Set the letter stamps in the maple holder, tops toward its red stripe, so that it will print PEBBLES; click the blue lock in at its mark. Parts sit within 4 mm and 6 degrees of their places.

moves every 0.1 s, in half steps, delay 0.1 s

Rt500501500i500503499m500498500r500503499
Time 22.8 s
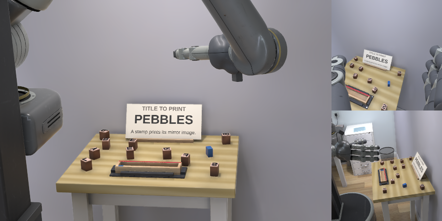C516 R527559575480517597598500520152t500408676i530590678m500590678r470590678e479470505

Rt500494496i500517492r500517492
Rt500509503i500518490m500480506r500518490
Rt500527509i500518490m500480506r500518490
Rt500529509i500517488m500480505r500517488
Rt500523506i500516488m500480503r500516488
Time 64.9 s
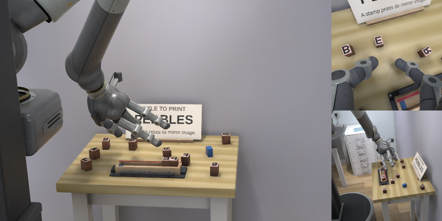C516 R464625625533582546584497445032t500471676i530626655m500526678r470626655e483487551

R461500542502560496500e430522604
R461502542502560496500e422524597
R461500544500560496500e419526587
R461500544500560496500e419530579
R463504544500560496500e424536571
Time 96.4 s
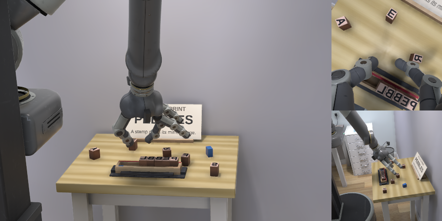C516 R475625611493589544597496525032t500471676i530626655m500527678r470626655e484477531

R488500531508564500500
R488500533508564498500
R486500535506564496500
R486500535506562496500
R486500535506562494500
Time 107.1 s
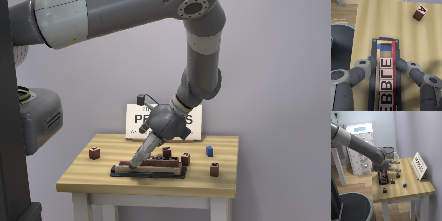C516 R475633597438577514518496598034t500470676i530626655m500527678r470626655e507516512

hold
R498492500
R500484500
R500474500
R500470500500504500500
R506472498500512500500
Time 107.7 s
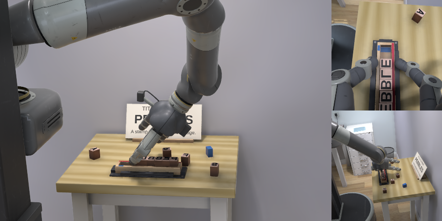C516 R475630597438577514518496598033t500471676i530626655m500527678r470626655e507514511

R514478495500524500500
R521488491500538500500
R527496490502550500500e490490429
R529500488502558500500e487490423
R531498488500562500500
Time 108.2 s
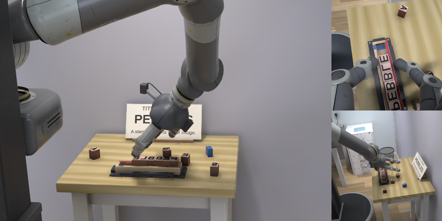C516 R481625595447578534549496587033t500471676i530626655m500527678r470626655e503507495

R531498490500564500500
R531500490502564500500
R531500490502564500500
R531500490500564500500
R529500492500564500500
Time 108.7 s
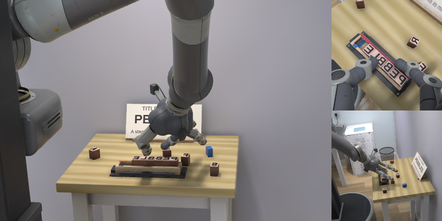C516 R489625593472577557588496548033t500471676i530626655m500527678r470626655e498501485

R528502494500564498500
R528500494500564498500
R528500496500564500500
R530500498498564498500
R530500498498564498500
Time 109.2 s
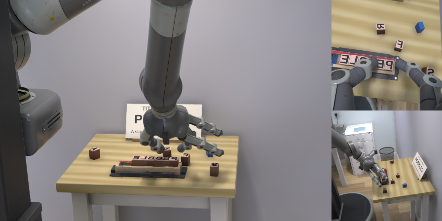C516 R498625591510577563599497488033t500471676i530626655m500527678r470626655e495492489

R530500500500564498500
R528500498500562498500
R528500500498562500500
R530502504498564500500
R532502506498566498500
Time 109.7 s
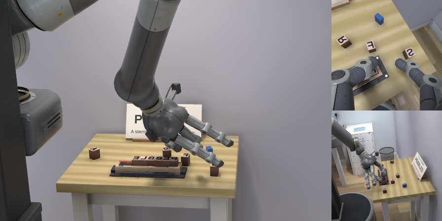C516 R507625589544578545575497433033t500471676i530626655m500527678r470626655e496491504

R532500504498564498500e503510586
R532500506498564500500e497508582
R532500506498564500500e493508582
R532504506498564500500e491512580
R532508506498562500500e492516574
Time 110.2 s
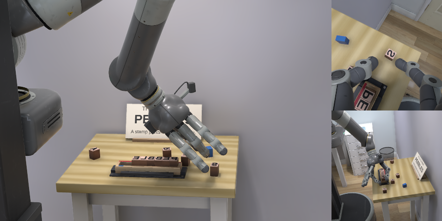C516 R517625589562578511522496403033t500471676i530626655m500527678r470626655e496493525

R528510508500552500500e494520560
R524512507500542500500e497520548
R516510503498528500500e498518534
R508508504500514500500
R504504502
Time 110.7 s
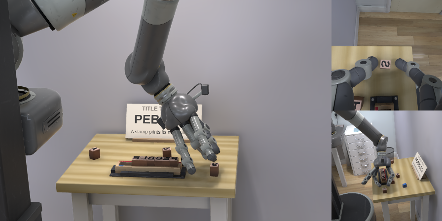C516 R524628589560578483478496403033t500471676i530626655m500527678r470626655e495497539

hold
hold
hold
R500506500
R500514500
R500520500
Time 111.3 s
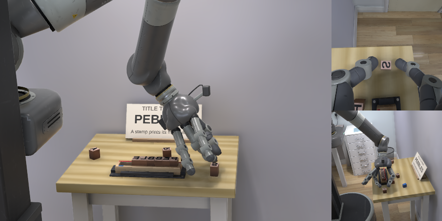C516 R524629589560578482476496403033t500471676i530626655m500527678r470626655e496498540

R500524500500502500500
R500524500
R500520500
R500516500e506516502
R500510500e506514500
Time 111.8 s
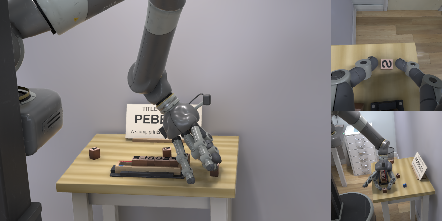C516 R524635589560578481475496403033t500471676i530626655m500527678r470626655e497503542

R500504500
hold
hold
Rt500506500m500492500
hold
Rm500493500
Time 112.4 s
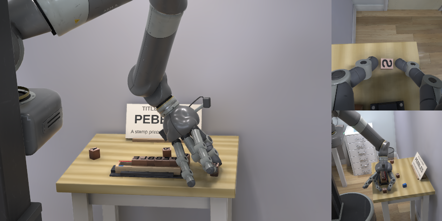C516 R524636589560578481475496403030t500472676i530626655m500525678r470626655e498504542

hold
Rt500504499m500495499
Rt500505499m500494499
Rt500507499m500492498
Rt500507499m500491498
Rt500508498m500489497
Rm500488496
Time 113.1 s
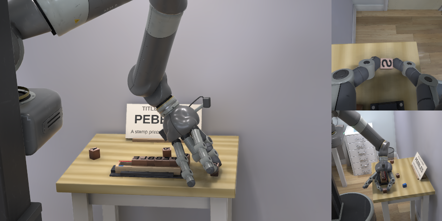C516 R524636589560578481475496403020t500477677i530626655m500520679r470626655e498504542

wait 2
R498492500500498500500
R496482498500494500500
R490468499500484500500
R482458499500472500500e492460465
R474454500500460500500e493456451
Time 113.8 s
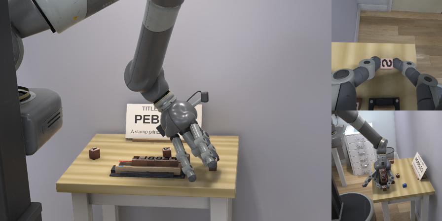C516 R523631589561578487484496401020t500477677i530626655m500520679r470626655e496500540

R466458500500448500500e494456440
R464470500500440500500e496466432
R462482498500438500500e500478426
R462492500500438500500e507490422
R464498500502436500500
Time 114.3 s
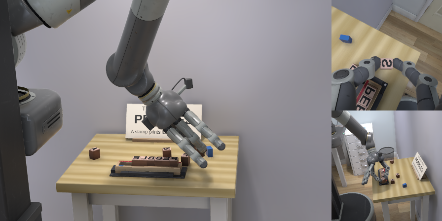C516 R513622589560578519535495407020t500477677i530626655m500520679r470626655e495490523

R464500500502436500500
R464500500502436502500
R466500502500436502500
R466500502500436500500e492500427
R468502504502436502500e494506430
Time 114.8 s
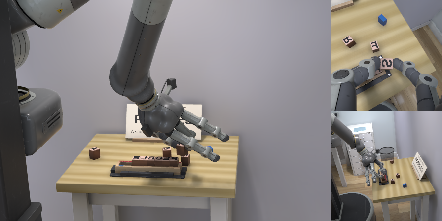C516 R503622591539578549582495443020t500477677i530626655m500520679r470626655e495488504

R468502504502436502500
R470500504502436502500
R468500504500436502500
R470502504500436502500
R470502506500436502500
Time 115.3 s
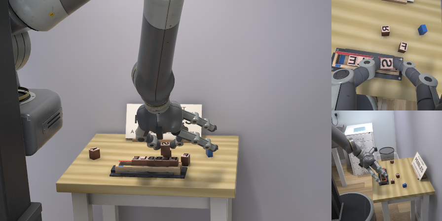C516 R492622592503578562600495501020t500477677i530626655m500520679r470626655e493489490

R469500508502436502500
R469500510502436502500
R469500510500436502500
R467500512500436500500
R467502512500438500500
